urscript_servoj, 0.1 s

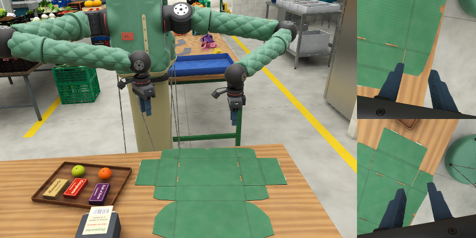R joints 95 24 -103 116 -91 78 -31, 610 69 270, 0 0 -100, -83 -55 0, 34. L joints 50 78 -65 124 75 -83 -49, 579 443 184, 0 0 -100, -100 8 0, 40. Torso joints 799. Base. Camera 1626 214 778, -88 -1 -48, 2 100 -6
servoj([1.6551, 0.4102, -1.7906, 2.0251, -1.5944, 1.3682, -0.5459]) # right
rq_move(176) # right
servoj([0.8806, 1.3559, -1.1303, 2.1597, 1.3135, -1.4484, -0.8619]) # left
rq_move(163) # left
set_torso([0.799])
set_base([0.000, 0.000, 0.0000])

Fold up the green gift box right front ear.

servoj([1.5937, 0.3909, -1.8345, 2.0420, -1.6792, 1.3353, -0.3198]) # right
rq_move(187) # right
servoj([0.8694, 1.3172, -1.1813, 2.1505, 1.2634, -1.4167, -0.8268]) # left
rq_move(174) # left
set_torso([0.801])
set_base([0.000, 0.000, 0.0001])
